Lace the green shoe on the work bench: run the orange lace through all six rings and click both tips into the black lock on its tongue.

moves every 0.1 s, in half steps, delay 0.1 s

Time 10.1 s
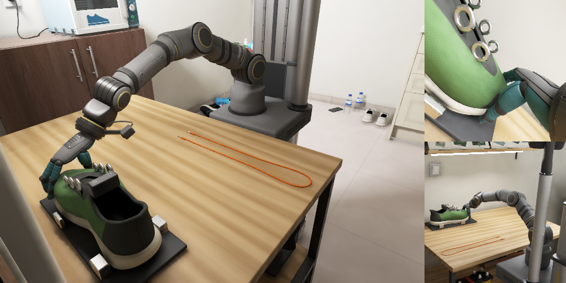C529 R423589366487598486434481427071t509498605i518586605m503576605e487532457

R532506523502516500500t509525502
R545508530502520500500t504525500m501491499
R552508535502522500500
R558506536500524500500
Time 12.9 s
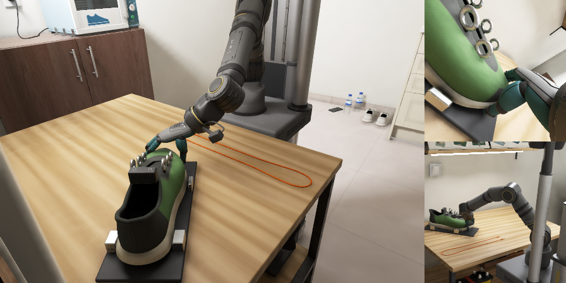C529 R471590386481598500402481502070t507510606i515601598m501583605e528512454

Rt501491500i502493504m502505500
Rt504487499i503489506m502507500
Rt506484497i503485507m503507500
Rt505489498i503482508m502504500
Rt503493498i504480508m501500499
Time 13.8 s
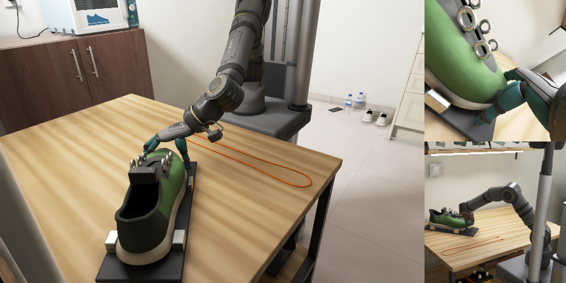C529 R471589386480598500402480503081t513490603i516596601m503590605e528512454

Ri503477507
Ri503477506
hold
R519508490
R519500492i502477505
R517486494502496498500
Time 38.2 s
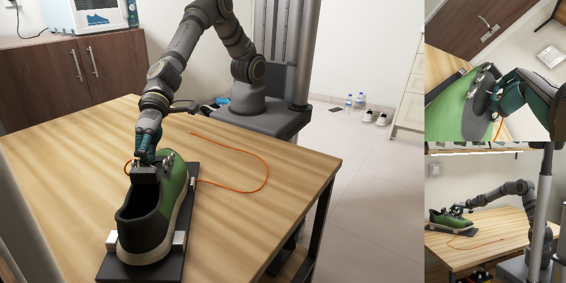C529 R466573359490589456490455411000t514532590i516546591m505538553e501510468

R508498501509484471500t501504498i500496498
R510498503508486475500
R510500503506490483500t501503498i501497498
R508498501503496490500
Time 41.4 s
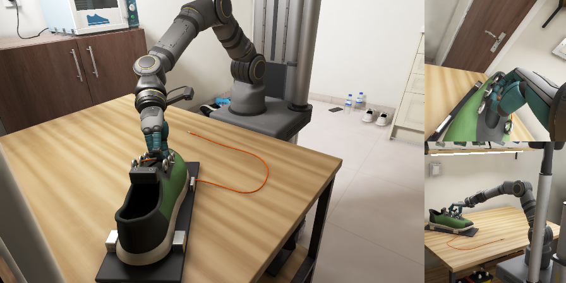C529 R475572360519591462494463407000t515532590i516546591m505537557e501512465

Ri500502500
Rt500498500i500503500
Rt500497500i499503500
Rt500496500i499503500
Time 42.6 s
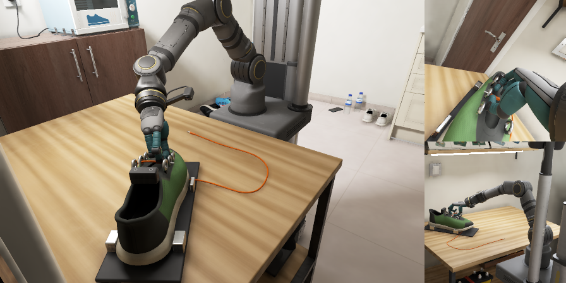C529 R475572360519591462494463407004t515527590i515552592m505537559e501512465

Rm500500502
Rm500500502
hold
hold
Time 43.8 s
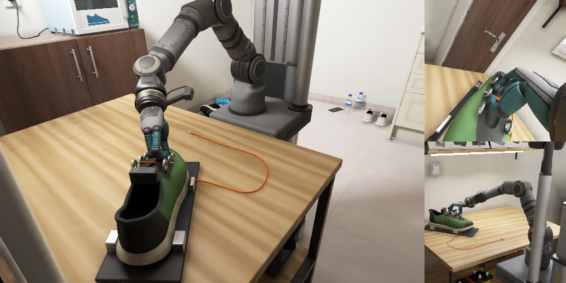C529 R475572360519591462494463407004t515527590i515552592m505536562e501512465

hold
hold
hold
hold
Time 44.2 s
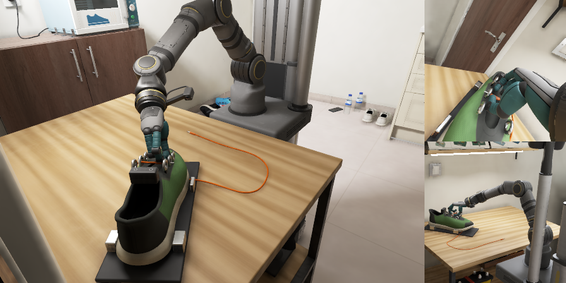C529 R475572360519591462494463407004t515527590i515552592m505536562e501512465

hold
hold
hold
hold
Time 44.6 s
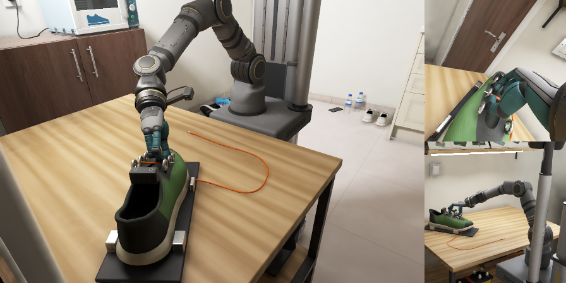C529 R475572360519591462494463407004t515527590i515552592m505536562e501512465

hold
hold
hold
hold
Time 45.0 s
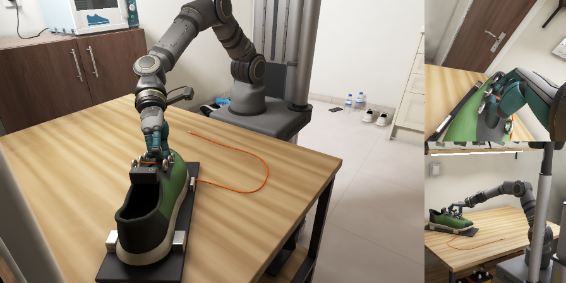C529 R475572360519591462494463407004t515527590i515552592m505536562e501512465

hold
hold
hold
hold
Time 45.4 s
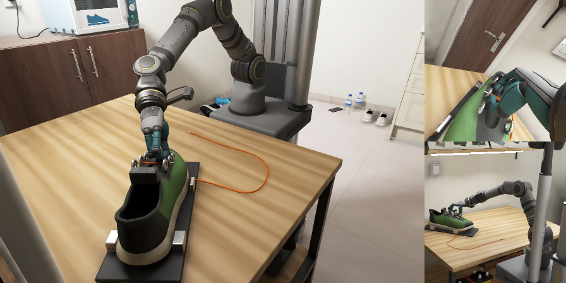C529 R475572360519591462494463407004t515527590i515552592m505536562e501512465

hold
hold
hold
hold
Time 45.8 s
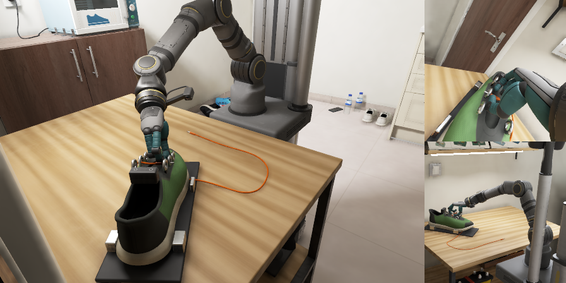C529 R475572360519591462494463407004t515527590i515552592m505536562e501512465

hold
hold
hold
R496502500503500506500
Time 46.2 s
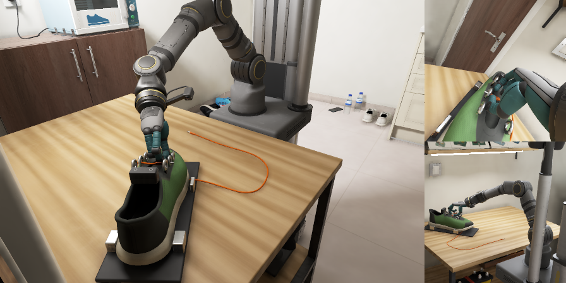C529 R475572360519591462494463407004t515527590i515552592m505536562e501512465

R492504501506500516500
R488506499509500525500
R486506497509500533500
R486506497509500531500
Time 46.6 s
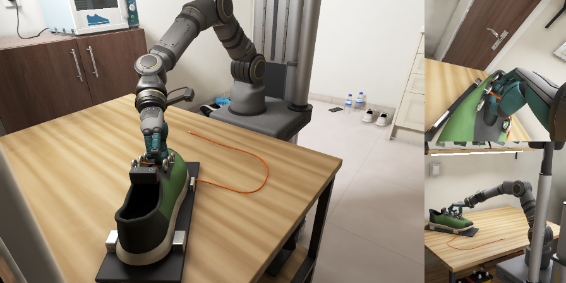C529 R474573360512593465497465406004t515527590i515552592m505536562e502512465

R490504497507500527500
R492502499t500499500
hold
hold
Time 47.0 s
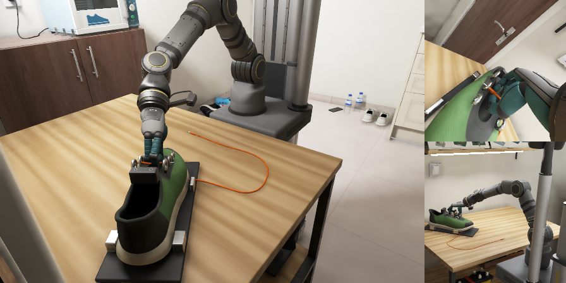C529 R471574359496595469502469405004t515527590i515552592m505536562e505511463

Rt500502500i500497500
Rt500505500i500495500
hold
Ri501495500
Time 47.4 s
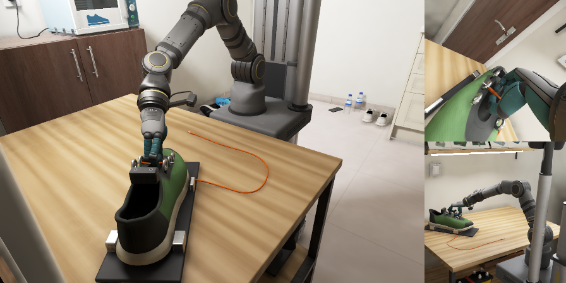C529 R471574359496595469502469405002t515528590i515550592m505536562e505511463

Rt500502501i501495500
Rt500500501i500497500
Rt500500499i500499498
Rt501503497i501497497m500500498
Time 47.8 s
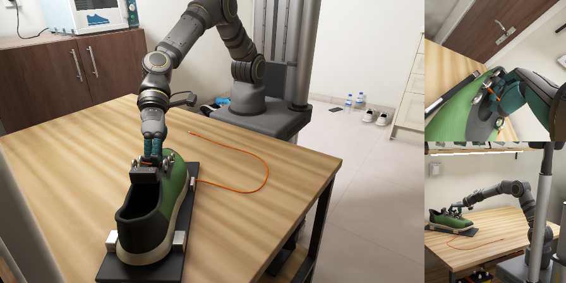C529 R471574359496595469502469405000t515531591i516546593m505536562e505511463

Rt501505497i501496497m500500497
Rt501505497i501495498
Rt500504498m500500497
hold
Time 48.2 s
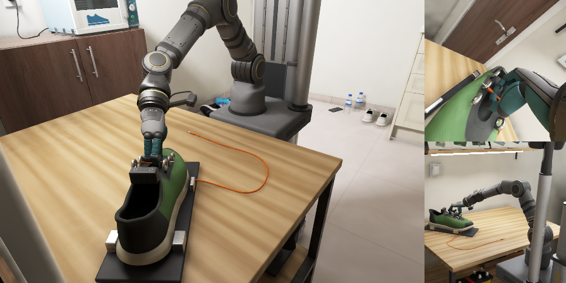C529 R471574359496595469502469405000t515531590i516545591m505536559e505511463

Rm500500497
Rt501505498
R498500502498502500500
R498498502492502499500m500500498
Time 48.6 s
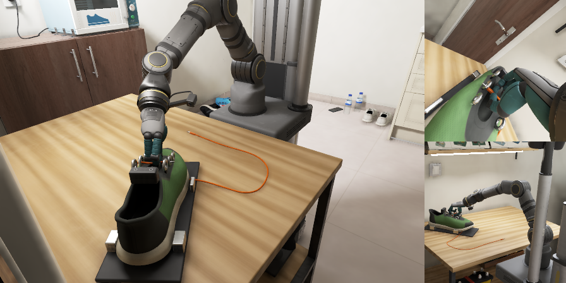C529 R471574359496595469502469405000t515531590i516545591m505537556e505511463

R496496502485504495500
R494494503479506492500
R494494505479506492500i500495497m500501498
R500494504485504495500
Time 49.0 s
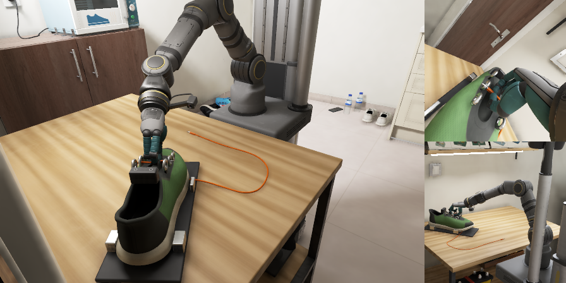C529 R471573359498592461498461408000t515532590i516545591m505537554e502511466

R506496501
R512498501
R512500501
R512500501
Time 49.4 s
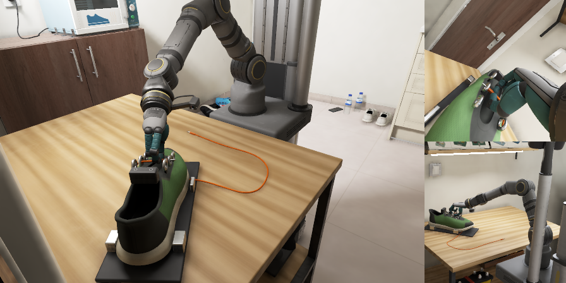C529 R472573359498590457497457410000t515532590i516545591m505538553e500511469

R514500501
R512500501
hold
hold
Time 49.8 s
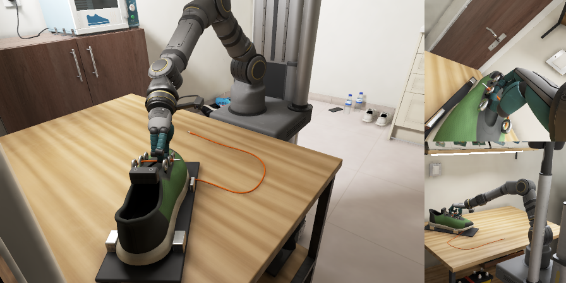C529 R475573359498590457497457410000t515532590i516545591m505538553e501510469

hold
Ri501496498
Rt500501499i500500499m500499502
Rt500497500i500505500m500499506
Rt500495501i499507500m500500507
Ri499506500m500500506
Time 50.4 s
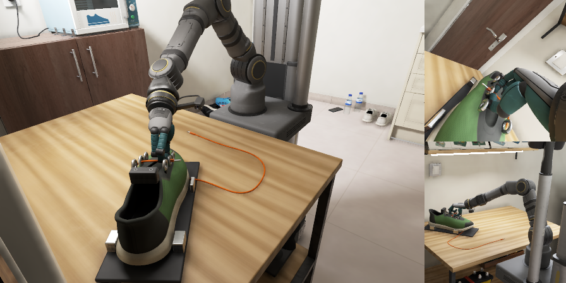C529 R475573359498590457497457410000t515530590i516548591m506536557e501510469

Rm500500505
Rm500500502
Rm500500501
R498496502
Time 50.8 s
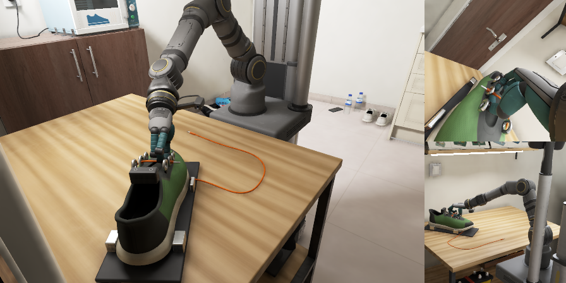C529 R475573359498590457497457410005t515527591i515552591m506536562e501510469

R499488506
R503480510500500502500
R511474511505500510500
R517474508508500515500
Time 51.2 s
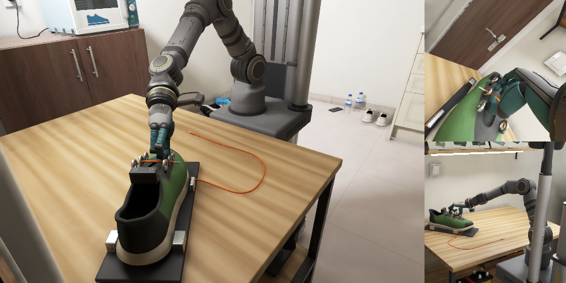C529 R475571361498590457497457410006t515526591i515553591m506536562e502509470

R521478506510502521500
R519486504510502519500
hold
hold
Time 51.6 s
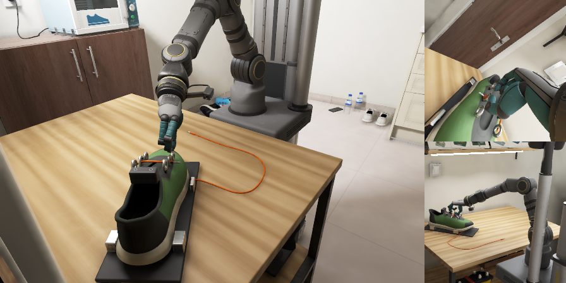C529 R478567362487592462501462407006t515526591i515553591m506536562e508506471

hold
hold
R504504498501504506500
R508510495501506514500
R513518493502510524500
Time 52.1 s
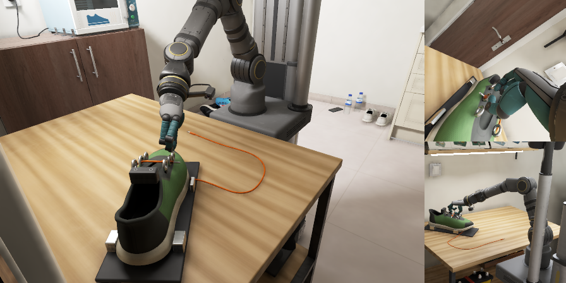C529 R478568362485592463501463407006t515526591i515553591m506536562e510505471

R513524493503512528500
R507524493502512522500e468512501
R499520492501508514500
R493516495
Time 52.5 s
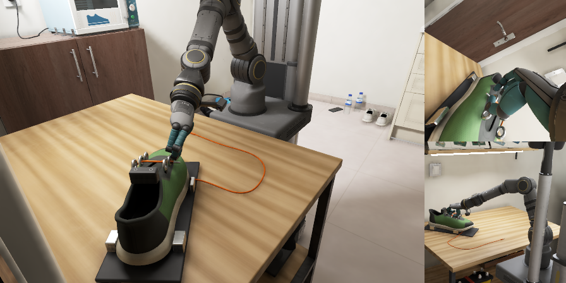C529 R480571360470589466500464407006t515526591i515553591m506536562e507506471

R495512494
R496506498
hold
hold
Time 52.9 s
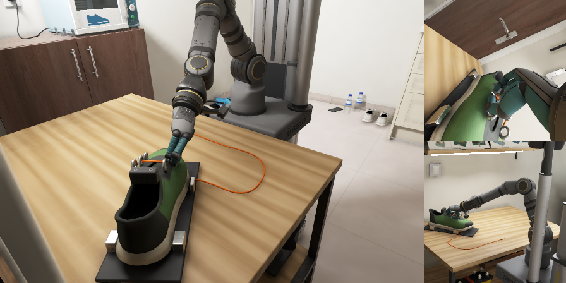C529 R479574359467588467500465406006t515526591i515553591m506536562e504508470

Rt500503500i500498501
Rt500505500i501496501
Ri501495500
Rt500503500i501494500
Rt500503500i500495500
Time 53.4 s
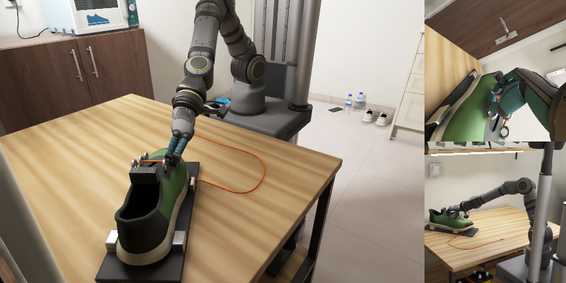C529 R479574359467588467500465406000t515530591i516549592m506536562e504508470

Ri500495500
Rt500503500i500496499
Rt500502498i501496498
Rt501506495i502493495m500500498
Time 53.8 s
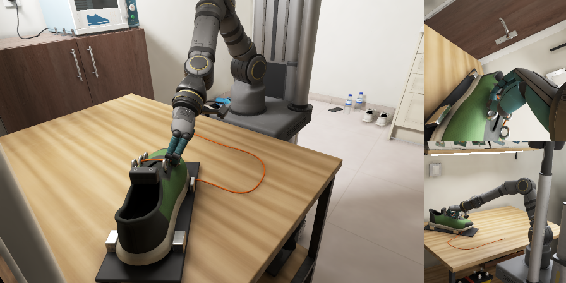C529 R479574359467588467500465406000t515532591i516545593m506536562e504508470

Rt501507495i502493495m500500497
Rt501506496i501494496
Rt501505498i498496498m500500497
Rt501505498
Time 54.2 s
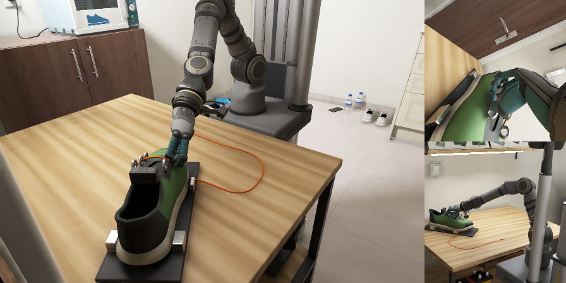C529 R479574359467588467500465407000t515532590i520542591m506537559e504508470

Ri498498499m500500497
R498500498499498494500t501506498i500496498
R502500498499496488500t501507497i500495497m500500497
R506500497498492478500t501508496i500494496
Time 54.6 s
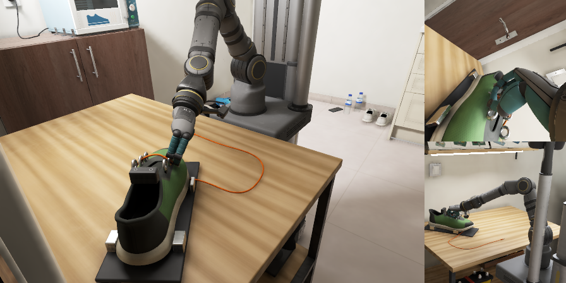C529 R479574359468588466500464407000t515533590i517541590m506537556e504508470

R510500497499490470500t501507496i498495497m500500498
R512496499498488464500t501504498i498497498m500501498
R514494501498486462500
R516496502499488466500t502505498i499496498
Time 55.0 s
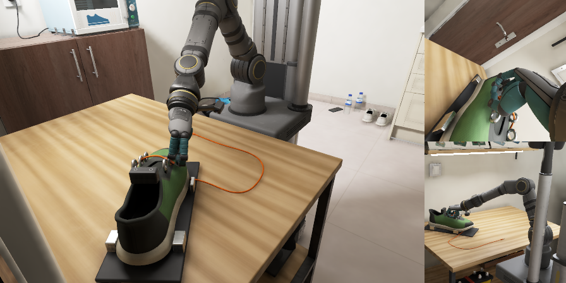C529 R482574359484592464499464407000t514534590i519541590m506537553e507507469

R521498504499488472500t502506497i500494497
R533500505503488486500t502508496i501493496
R543502506504484500500t502509495i499493495
R558506512509478511500t503510495i500492495
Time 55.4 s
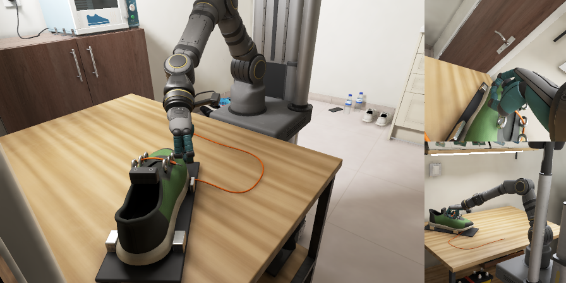C529 R486573359503593464500464407000t514534590i518541591m506538553e506508468

R566510519510474519500t503510495
R577516530512472521500t502504498i500496498m500501498
R584522538514472521500t502501499i500500499m500501499
R587528543516476514500i501500499m500500502
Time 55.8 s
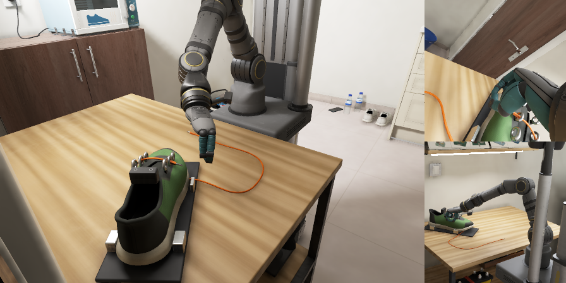C529 R497575362499595469517470406000t513534590i516541591m506538552e511505469

R585530542515482511500t502501499m500499504
R578534538517488504500m500499504
R578538534518494498500m500499503
R575542530517498490500
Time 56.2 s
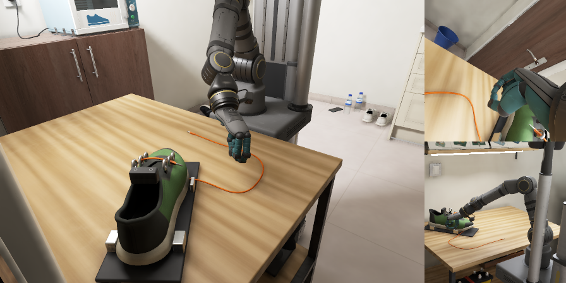C529 R513581370495597478530480407000t514534590i517543591m506537555e517503472

R577544526514500484500
R577546524514502478500m500500501
R575550524511500475500e496508482
R567550523509500475500
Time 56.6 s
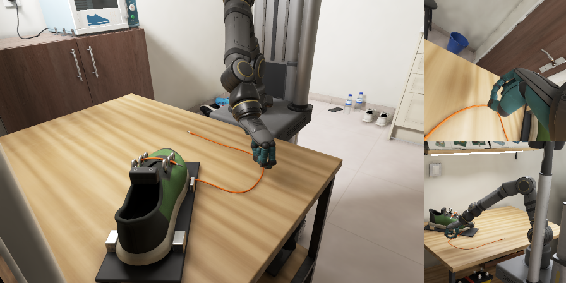C529 R527589375503599487530487405000t514534590i517542591m506537557e519502471

R556548520508500477500
R538536514506500483500
R519524506503500490500
R506512501t501500500i500501500m500500501
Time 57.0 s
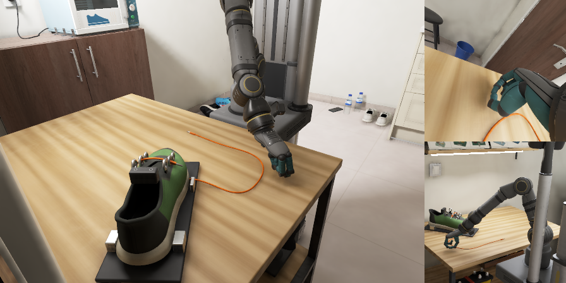C529 R538597379516598493528488405000t514534590i517542591m506537557e517505467

Rt500496500i499506500m500500503
Rt500492500i498510501m500500505
Ri498509501
hold
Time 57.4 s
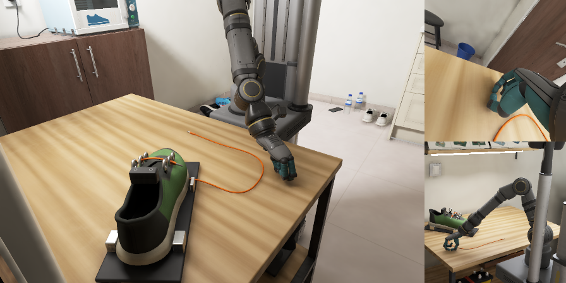C529 R539599379518598493528488405000t514530590i516548591m506537560e515506466

hold
Rt501500501
hold
R498500502i500499500
Rt500501500
hold
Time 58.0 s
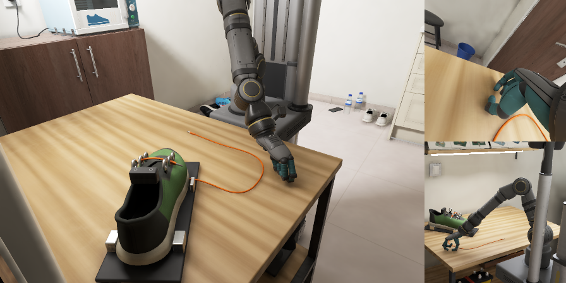C529 R539599379518598493528488405006t515526591i515553592m506537562e515506466

R498498500
R498492500
R496482498
R485462495498502502500
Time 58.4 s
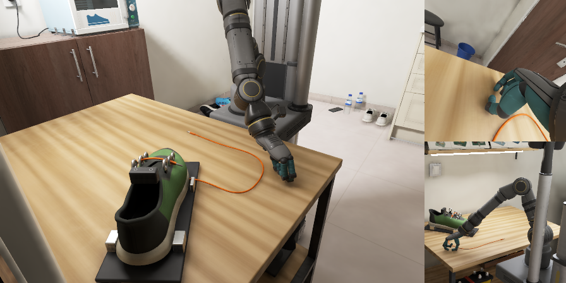C529 R539599380518598493528488405005t515527590i515552592m506537562e515505466

R471442491499506506500
R450426485493510513500
R432416481488514517500
R419414476482518520500
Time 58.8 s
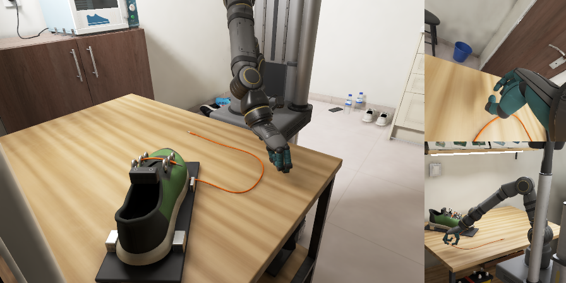C529 R535590378515599491525488404005t515527590i515552592m506537562e520502471

R415416475480518520500
R412424469482518518500
R408434463485518514500
R403444456497516510500
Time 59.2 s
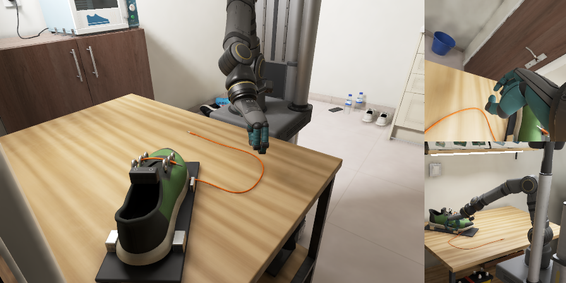C529 R520575373501598479517479404005t515527590i515552592m506537562e523500477

R398450450509516507500
R394456449521518508500
R393464453529520509500
R396482464531520513500
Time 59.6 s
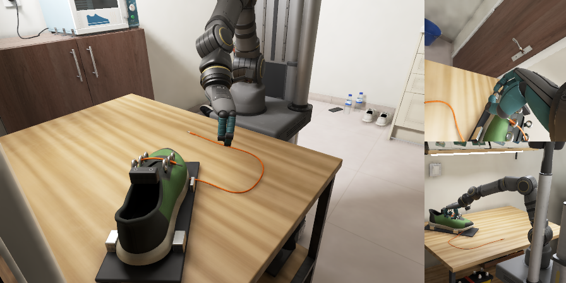C529 R502566364494598482508483402005t515527590i515552592m506537562e521502470

R399502478529518513500
R418514488521514512500
R437518496513510511500
R464512500
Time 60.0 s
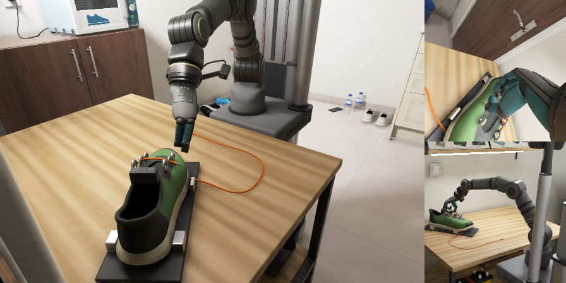C529 R484565360486599502498501400005t515527590i515552592m506537562e518510458

hold
hold
hold
R500502502492498503500
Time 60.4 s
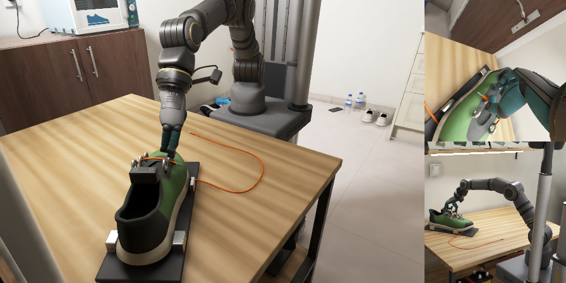C529 R480566360483598504496504400005t515527590i515552592m506537562e517512456

R502506504486496505500
R505512506475494509500
R507516505469492511500
R507518505463490514500
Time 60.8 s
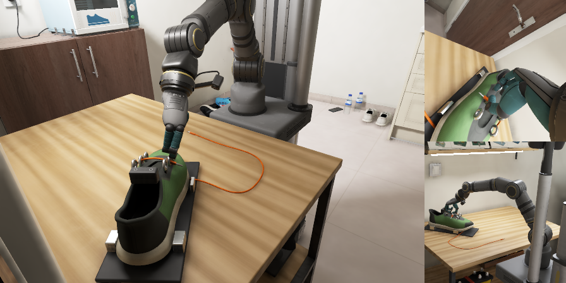C529 R480568360480598494498493400005t515527590i515552592m506537562e517509459

R507520505463490514500
R505522508465492514500
R503522506469494513500
R498518502477496510500
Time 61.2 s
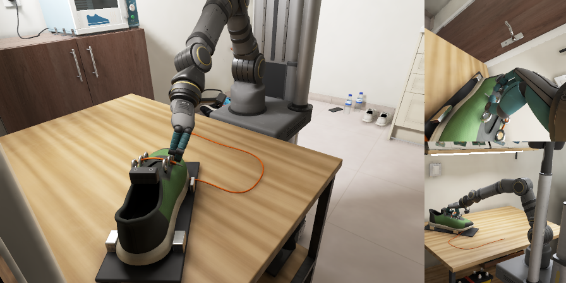C529 R481571360472592472505472404005t515527590i515552592m506537562e514506467

R494516497486496505500
R495512494
R495510494
R496506496
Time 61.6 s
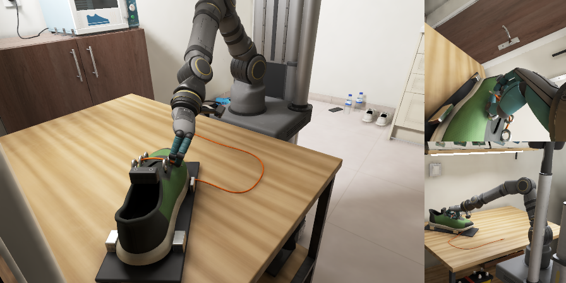C529 R481574359470588464508465407005t515527590i515552592m506537562e505507470

hold
hold
Rt500501500i500497500
Rt500503500i500495500
